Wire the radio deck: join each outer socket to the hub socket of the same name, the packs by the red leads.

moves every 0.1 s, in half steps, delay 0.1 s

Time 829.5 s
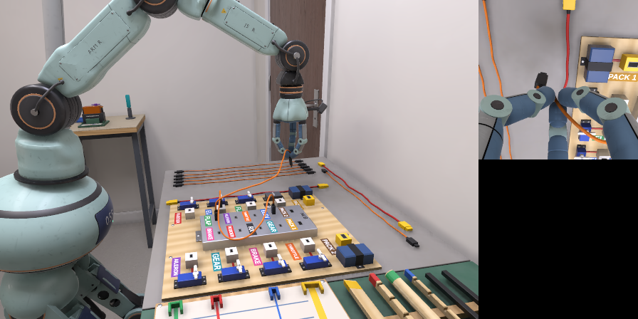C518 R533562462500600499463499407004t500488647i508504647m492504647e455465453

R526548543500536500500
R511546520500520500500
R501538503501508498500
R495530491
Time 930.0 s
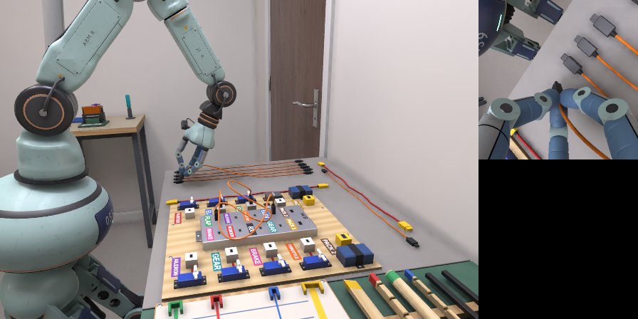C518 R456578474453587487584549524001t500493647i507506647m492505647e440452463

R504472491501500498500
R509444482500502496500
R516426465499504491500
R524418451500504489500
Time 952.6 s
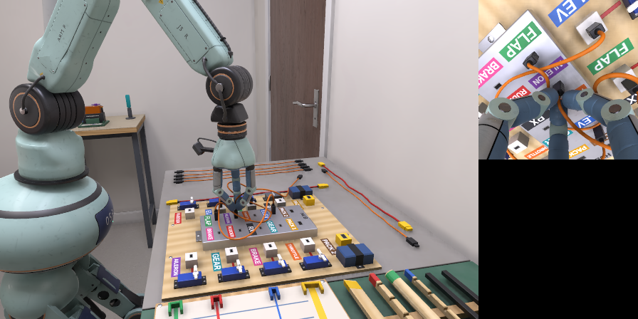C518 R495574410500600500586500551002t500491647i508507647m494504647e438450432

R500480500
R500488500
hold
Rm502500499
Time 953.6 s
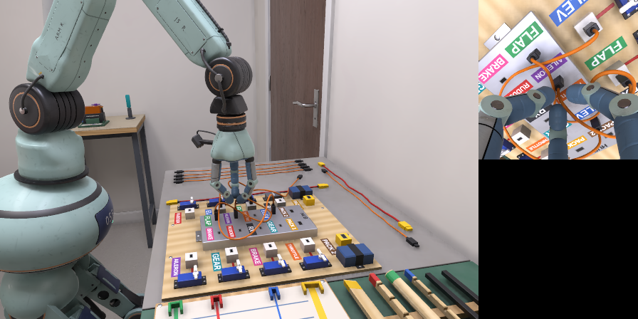C518 R494570410500600500586500551013t500487647i516509646m489506647e436448433

Ri514508501
hold
hold
hold
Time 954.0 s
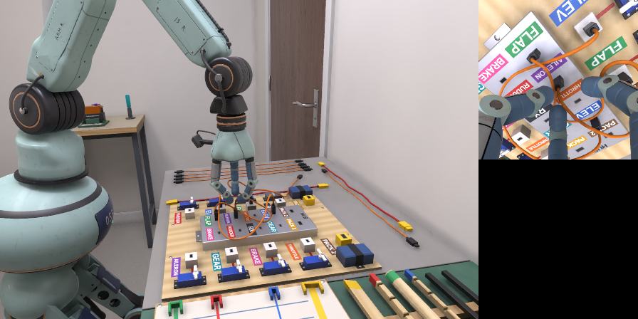C518 R494570410500600500586500551025t500487647i530517647m488506647e436448433

hold
R502470501
R505440504
R521434528500506500500
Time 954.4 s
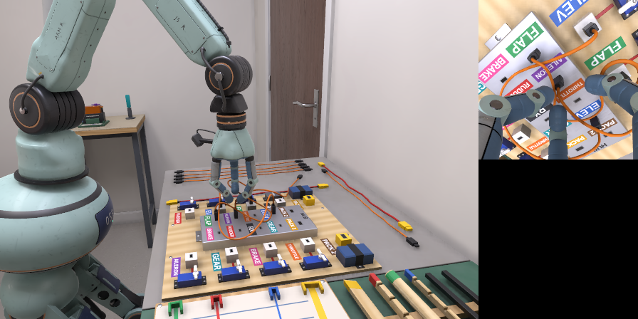C518 R495568410500600500586500551026t500487647i532518647m488506647e435447433

R540444557502512501500
R555462578502514501500
R559480584502516501500
R562494587503518499500
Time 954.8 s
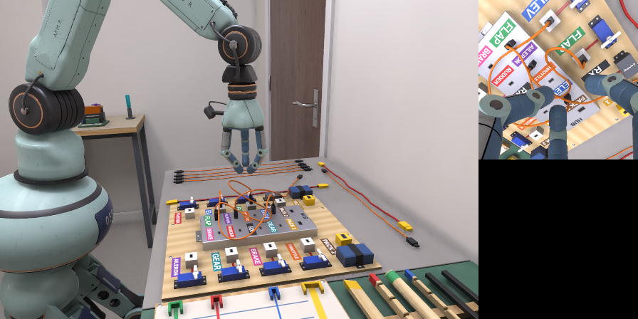C518 R502556421500600500589500545026t500487647i532519647m488506647e432445438

R562502587503518499500
R562508587501518498500
R561514589501518498500
R561522589503518499500
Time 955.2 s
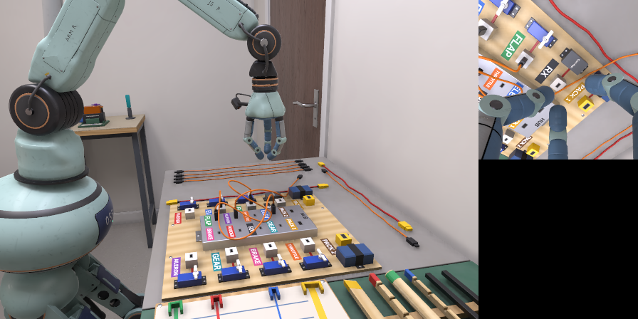C518 R515555440500600501595500532026t500487647i532519647m488506647e440450444

R560528587503518499500
R559534584503516499500
R559538584503516499500
R556546581503516499500
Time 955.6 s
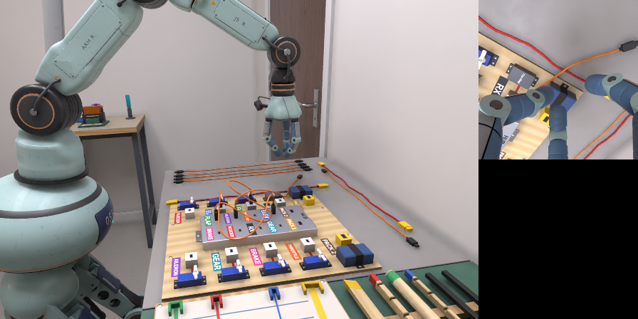C518 R528561459500600501598500519026t500487647i532519647m488506647e450460451

R551554572503514499500
R537556554501510498500
R525552534501508498500
R513532516
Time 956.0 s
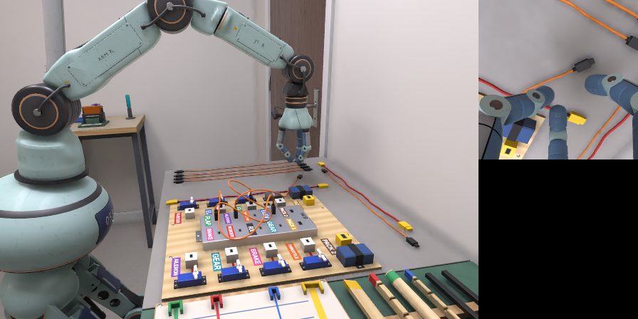C518 R538571474500600502600500509026t500487647i532519647m488506647e460473459

hold
R498500499
hold
R500504500
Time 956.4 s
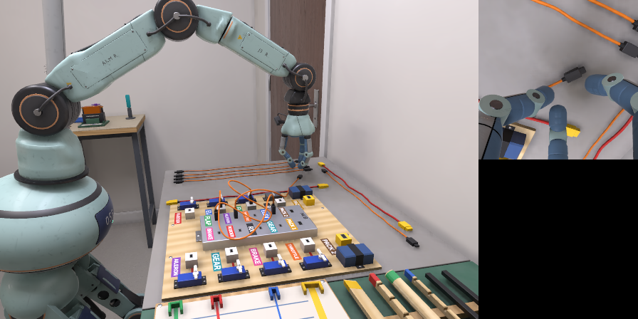C518 R540576477501600502600499507026t500487647i532519647m488506647e462477460

R502518501498504499500
R504534501497506501500
R504538501497504503500
R502534501497504501500
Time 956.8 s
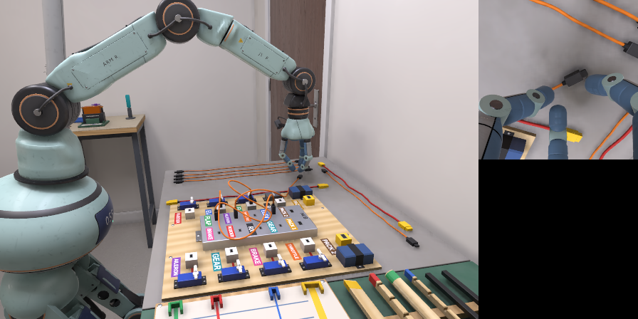C518 R540578477501600501600499505026t500487647i532519647m488506647e464479460

R500528500
R500520500
R500512500
Ri500500499
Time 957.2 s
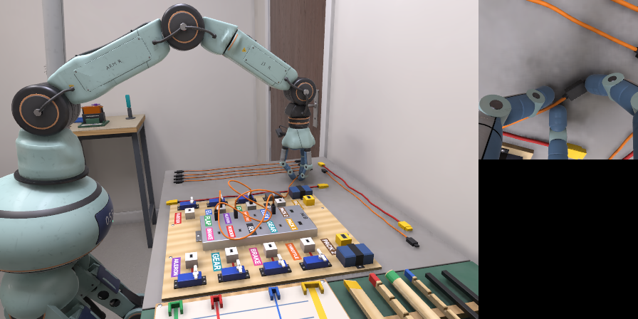C518 R540585477500600500600500503027t500487647i533519647m488506647e465483461

hold
hold
Rt500507500m506497500
Rt500512499i500500501m510495499
Rt500514499i500499502
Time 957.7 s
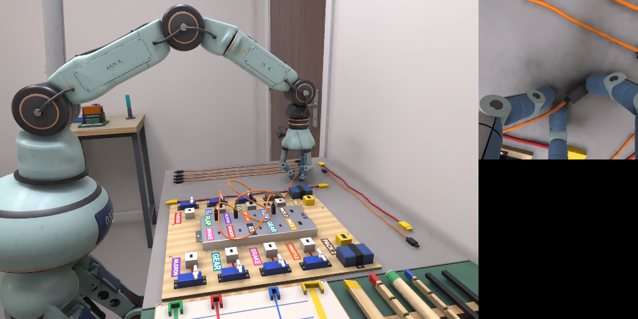C518 R540586477500600500600500503026t500488647i533519646m489506647e465483461

Rt500507499m510495498
Rt500499499i498499502
Rt500497499m502498499
Ri497498500m500498497
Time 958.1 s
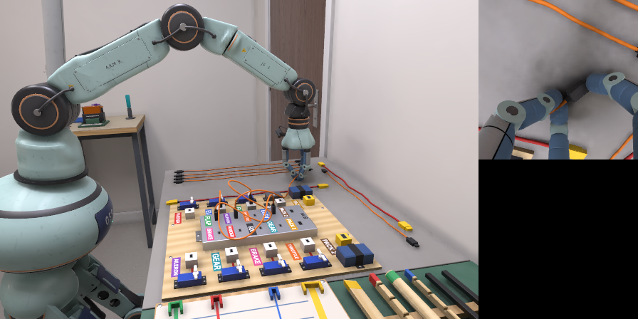C518 R540585477500600500600500503018t500495648i533519648m494504648e465483461

Rt500499499i497499498m493502499
Ri497499496m498500497
Ri499500496m500500499
Ri500500497
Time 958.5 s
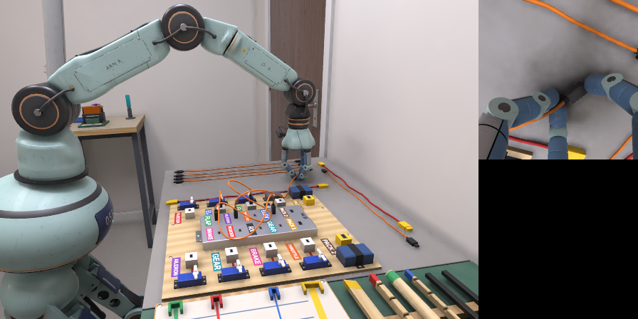C518 R540586477500600500600500503020t500492647i531518646m491505647e465483461

Ri502501500
Rt500499501i502501502
R500500500m502499501
R499488497509502495500t500498502i501500502m503499501
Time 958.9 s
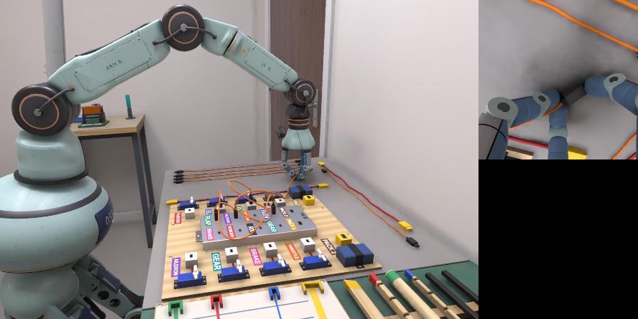C518 R540586477500600500600500503020t500492646i532519645m492504646e465483461

R497478497517504490500
R496474494524506484500t500499500m501499500
R496480494526508483500t500501499m500500499
R496482494526508483500
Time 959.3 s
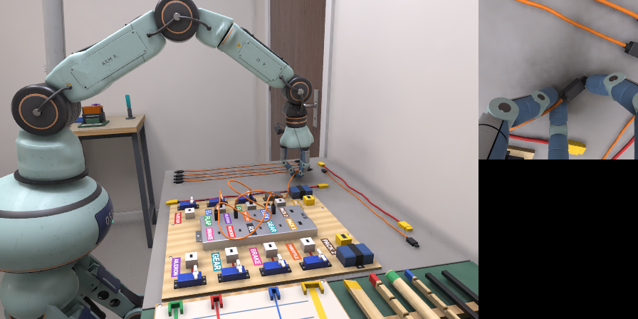C518 R540582477507599511600493500021t500490648i533519646m494504648e462476457

R497484492526506483500
R496488494526506484500t500501499
R498490495522506487500
R500490496520504489500
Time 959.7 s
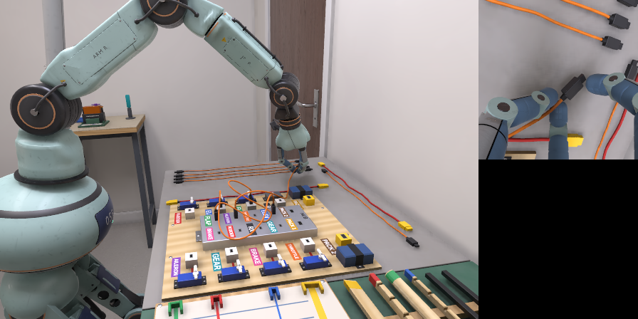C518 R540579476520593530598481492021t500491647i533519647m493504647e458469452

R500492496517504490500
R499496497
R498498499
hold
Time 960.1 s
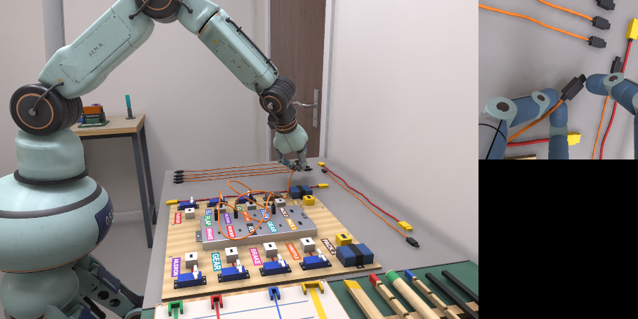C518 R540577476528588539596476487020t500491647i533519647m493504647e457466449

hold
hold
hold
R501500498506492496500
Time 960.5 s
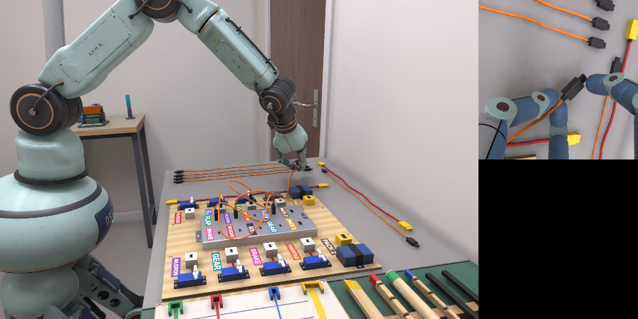C518 R540577476527588540596476487020t500491647i533519647m493504647e456466449

R501500498511484494500
R501502498513484494500
R501502496511486494500
R501502498507490494500
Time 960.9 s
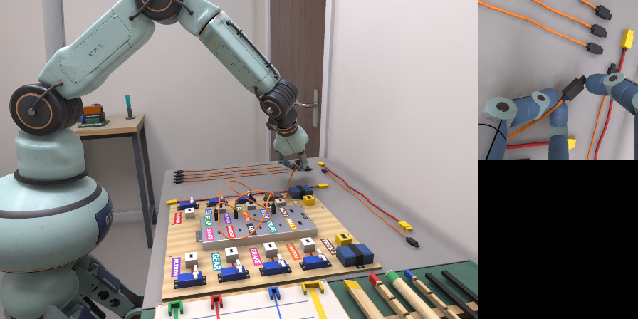C518 R540577476527584548596473493021t500491647i533519647m493504647e458468446

hold
hold
hold
Ri489494500
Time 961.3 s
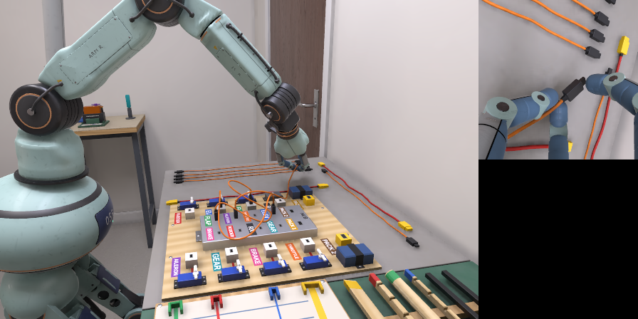C518 R540577476527582551596471497020t500491647i533519647m493504647e458469445

Ri491495503
Ri491495503
Ri491495502
Ri488493500
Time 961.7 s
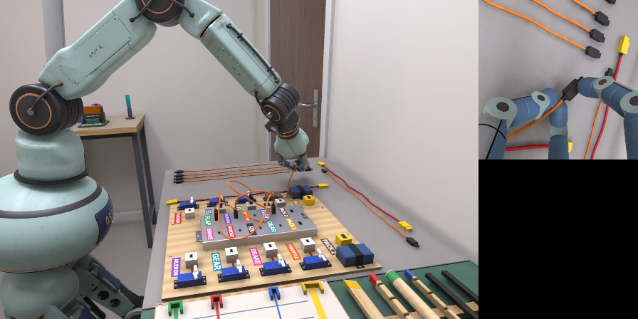C518 R540577476527582551596471497015t500491647i525515649m493504647e458469445

Ri487492498
Ri486492497
hold
Rt500501500i489494496
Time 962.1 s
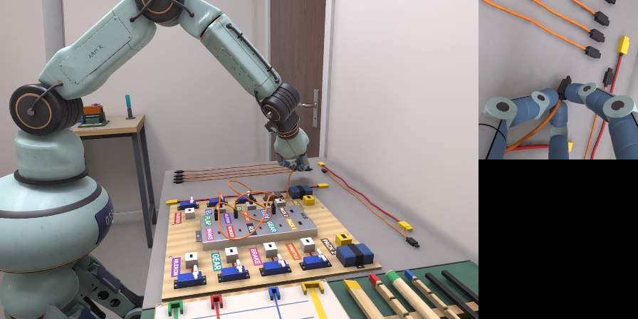C518 R540577476527582551596471497005t500491647i513507649m493504647e458469445

Rt500503500i487492494
Rt500504499i486491492
Rt500506498i488491491
Rt500507496i490492491
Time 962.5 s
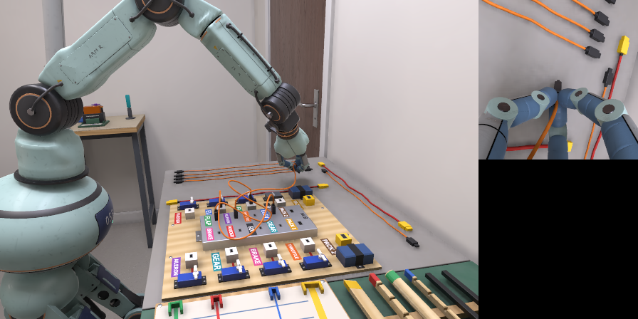C518 R540577476527582551596471497001t500491648i506504647m492504647e458469445

Rt500508495i492492492
Rt500508495i493492493
hold
hold
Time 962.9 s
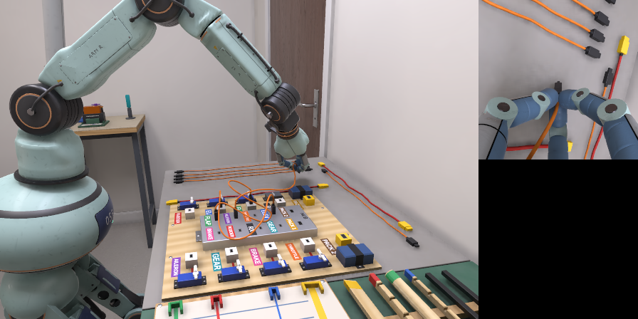C518 R540577476527582551596471497001t500492647i506505646m492504647e458469445

hold
hold
hold
R500498504485500509500
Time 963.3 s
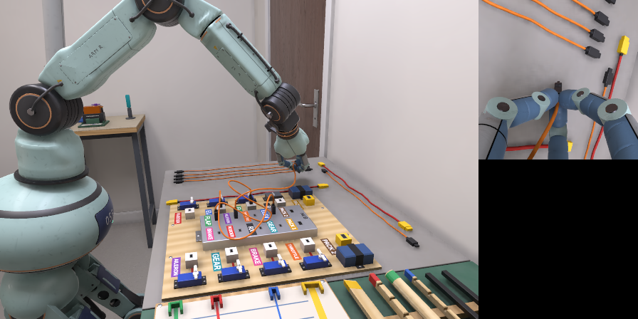C518 R540577476527582551596471497001t500492646i506505646m492504647e458469445

R501496507469500518500
R504496510467500519500
R505498509470500516500
R504498506471500514500
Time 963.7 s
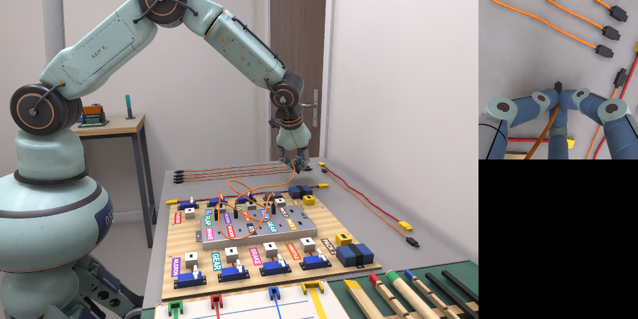C518 R540577476517593534598482502001t500492646i506505646m492504647e459469450

R503498508468500515500
R503500510464498520500
R504504510459500522500
R505512504469500513500
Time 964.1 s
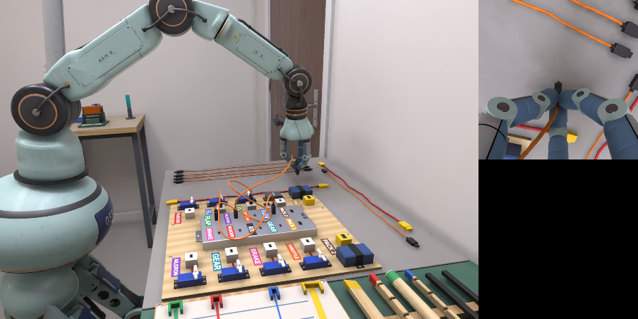C518 R540577477504599509600495505001t500492646i506505646m492504647e461474457

R502518501483500504500
R499516497490500498500
R501512496489500496500
R501508498
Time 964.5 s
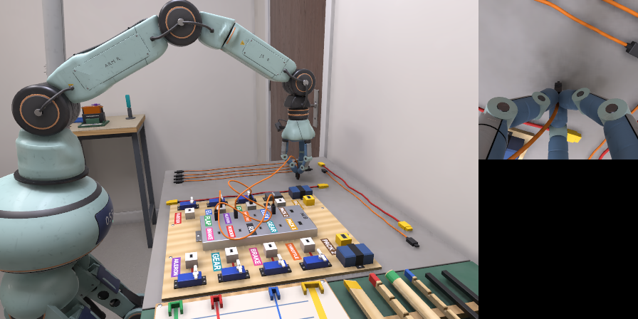C518 R541580477502600495600499505001t500492646i506505646m492504647e464480462

R500504500t500500501i501498501
R500498500i502497502
R500492500500500500500i503496502
R500484500t500502499i502495501
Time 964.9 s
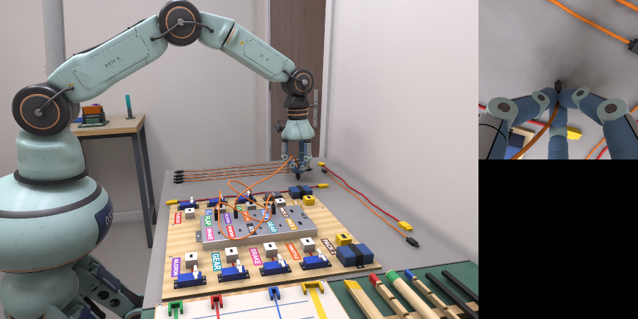C518 R541580476502600493600498505002t500490648i507505647m492504647e464480463

R500478500t500504498
R500484500t500506496i499497498
hold
hold
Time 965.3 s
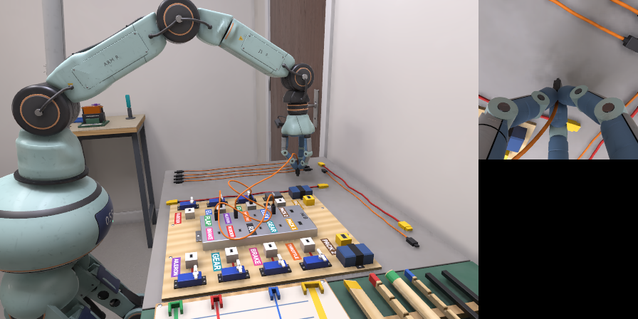C518 R541576476503600493600498505001t500491647i508503648m493504647e463478462

hold
hold
R495468491500502500500
R487436480
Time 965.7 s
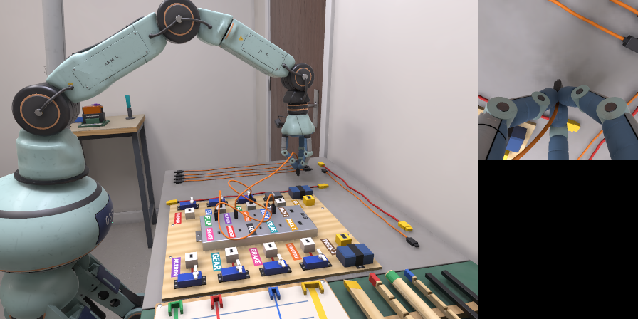C518 R541576476502600493600498505001t500491647i508503647m493504647e463478462

R474418462500504500500
R463420446502506501500
R455434430502508501500
R447452418502508501500
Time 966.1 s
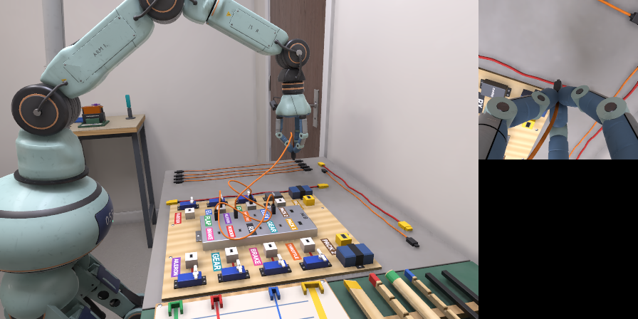C518 R536561469503600494600497502001t500491647i508503647m493504647e455466458

R442476410502510501500
R440492409502510501500
R439498406501510503500
R438500408501510503500
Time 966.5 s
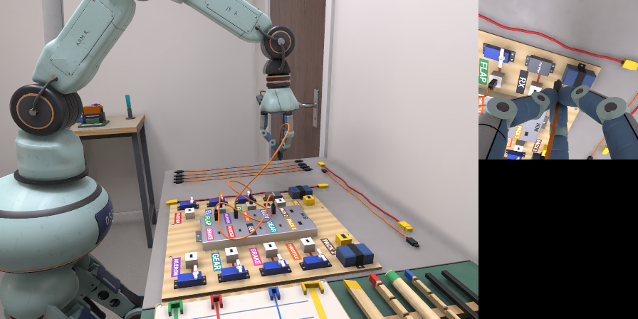C518 R522555447503600496600497494001t500491647i508503647m493504647e445454449

R438500408501510503500
R439500406500510500500
R440500409500510500500
R437500406501510503500
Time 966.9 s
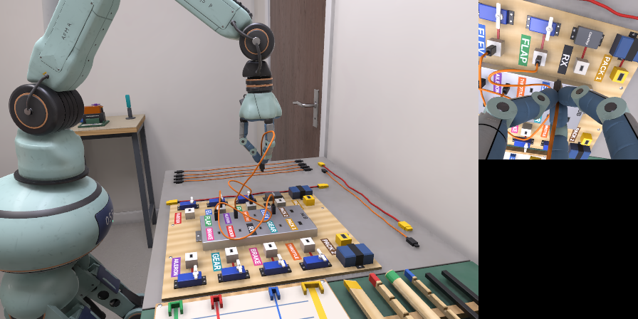C518 R509555427502600497599497487001t500491647i508503647m493504647e436447442

R439500406501510503500
R439500406502510501500
R440498409502510501500
R438500408499510502500
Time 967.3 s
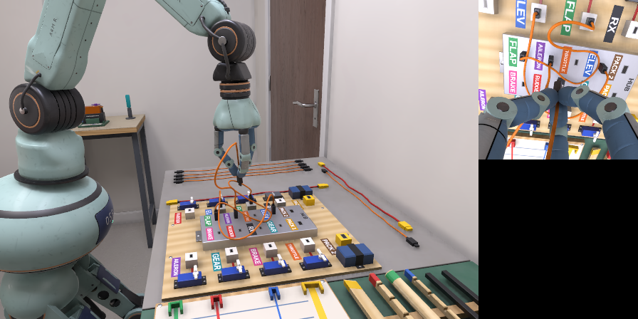C518 R495555407501600499598498479001t500491647i508503647m493504647e429444435

R440508409499510502500
R439518411501510503500
R444540419501508503500
R451562429499508502500
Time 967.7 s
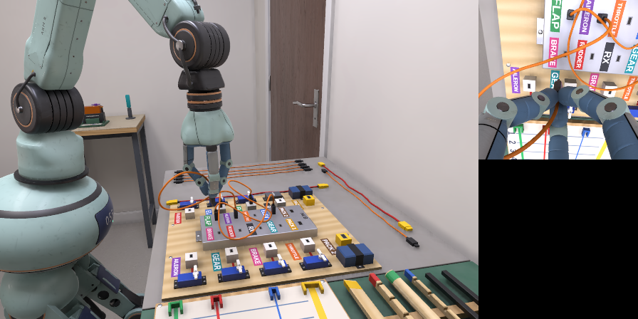C518 R482557387500600500596500472001t500491646i508503647m493504647e426443428

R467568448
R480560470500502500500
R492534488500502500500
R497510497
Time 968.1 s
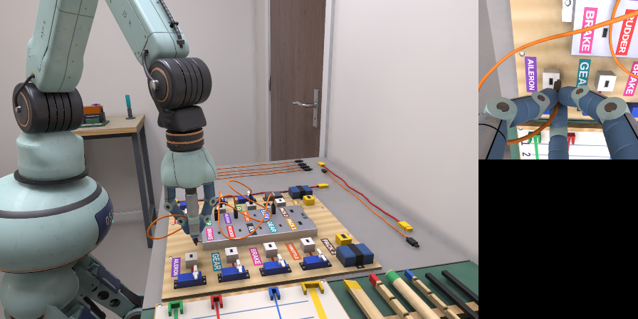C518 R476571377500600501595500469001t500491646i508503647m493504647e430448419

hold
hold
hold
hold
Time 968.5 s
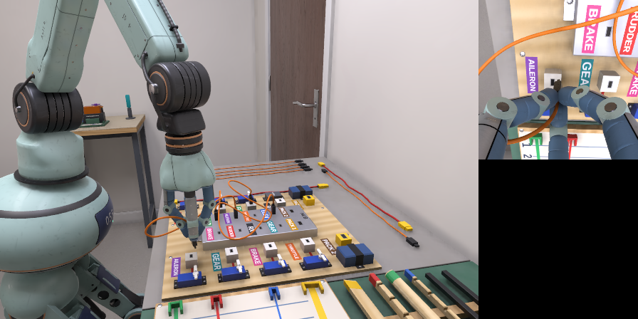C518 R476571377500600500595500469001t500491646i508503647m493504647e431448419

R502500501
hold
hold
hold
R489498500500514500500
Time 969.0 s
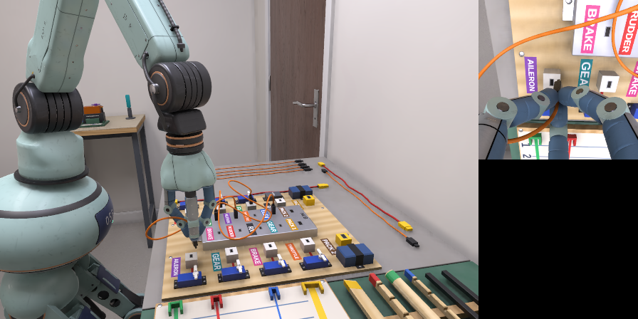C518 R476571377500600500595500469001t500491646i508503647m493504647e431448419

R477498497500528500500
R474498496500532500500
R475500497500530500500
R486500498500518500500
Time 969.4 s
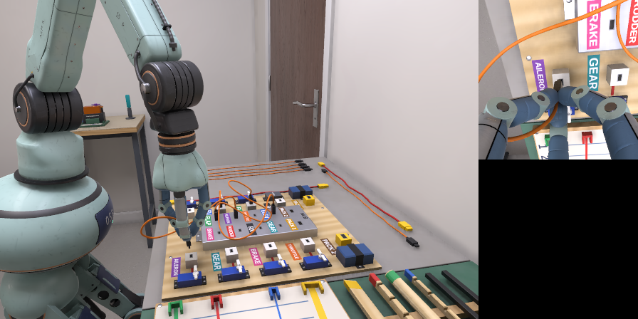C518 R472571377500600500589500454001t500491646i508503647m493504647e429447419

hold
hold
R500500500
hold
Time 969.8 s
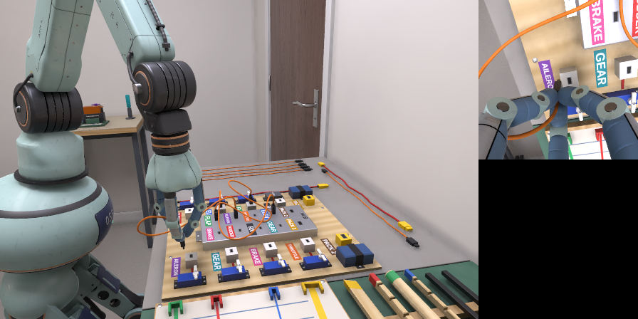C518 R471571376500600500585500447001t500491646i508503647m493504647e428446419

hold
R512508496
R524514494
R517512494
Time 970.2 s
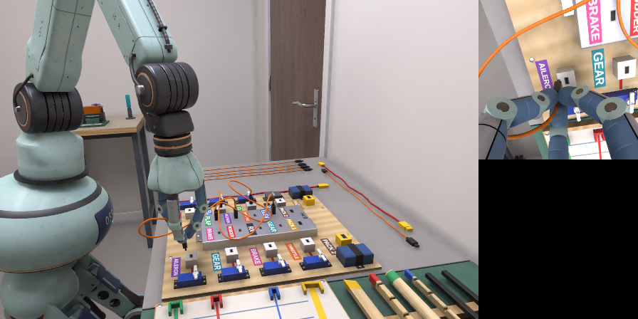C518 R472572376500600500585500447001t500491646i508503647m493504647e429447418

R506508496
R499508497
R499508497
R500508496
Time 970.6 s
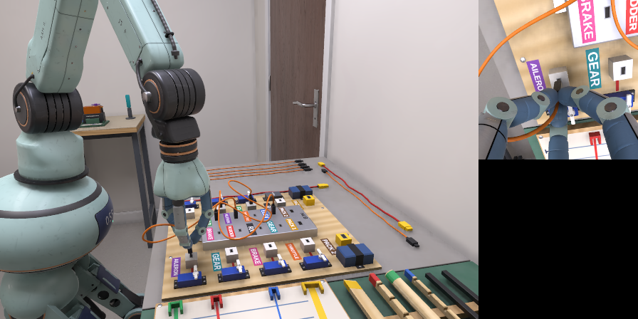C518 R474574375500600500585500447001t500491646i508503647m493504647e431449417

R500506496t500501500i498501499
R499506497i497501499
Rt500501501i496502499
Rt500501501i494501499
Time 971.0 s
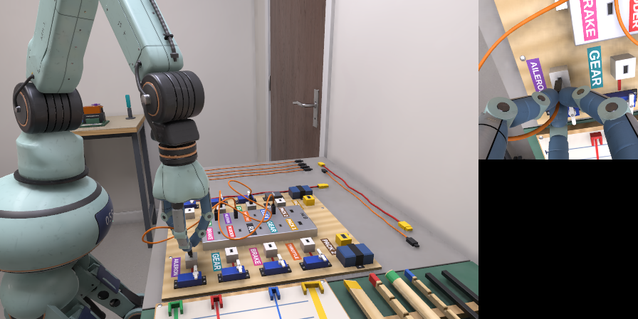C518 R474575375500600500585500447001t500492646i508504647m493505647e431449416

R502504501i493500498
Ri492498497
hold
hold
